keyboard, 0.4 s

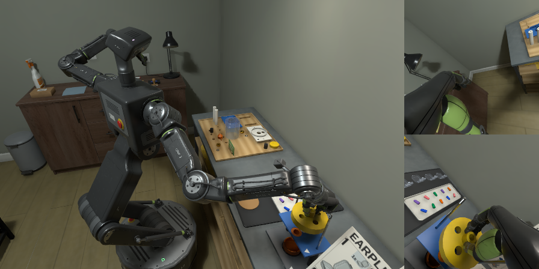R 327 610 479, 0 100 0, 88 0 48, 14, tips 15 32 124, 24 60 125, 6 62 125, -10 43 56, -22 41 51. L -428 430 1474, 0 100 0, -73 0 -68, 96, tips 15 12 123, 21 -106 124, 4 -106 125, -13 -107 122, -28 -104 102. Base. Camera 815, -1 55 84, 100 3 0

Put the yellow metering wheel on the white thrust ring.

R> a2 f6 w1 q1 l1 x13
